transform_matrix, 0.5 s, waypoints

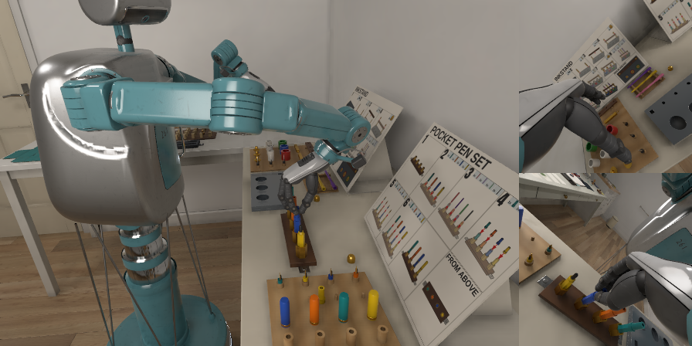R 472 -225 96, -8 0 -100, -100 -2 8, 2, tips 16 37 124, 23 51 124, 6 57 126. L 409 238 225, 0 0 -100, -100 0 0, 96, tips 15 12 123, 21 -106 124, 4 -106 125. Base. Camera 388 -909 492, 0 92 -40, 100 -3 -7
right matrix: 0.017 -0.997 -0.081 0.472 -1.000 -0.017 -0.004 -0.225 0.003 0.081 -0.997 0.096; gripper: 0.002; thumb: 0.016 0.037 0.124; index: 0.023 0.051 0.124; middle: 0.006 0.057 0.126
left matrix: -0.001 -1.000 0.001 0.409 -1.000 0.001 0.001 0.238 -0.001 -0.001 -1.000 0.225; gripper: 0.096; thumb: 0.015 0.012 0.123; index: 0.021 -0.106 0.124; middle: 0.004 -0.106 0.125
base: 0.000 0.000 0.000

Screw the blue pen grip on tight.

right matrix: -0.862 -0.506 -0.042 0.472 -0.508 0.859 0.064 -0.227 0.003 0.077 -0.997 0.096; gripper: 0.000; thumb: 0.015 0.046 0.121; index: 0.022 0.049 0.123; middle: 0.006 0.051 0.123
left matrix: 0.001 -1.000 -0.001 0.409 -1.000 -0.001 0.000 0.238 0.000 0.001 -1.000 0.225
base: 0.000 -0.001 0.000
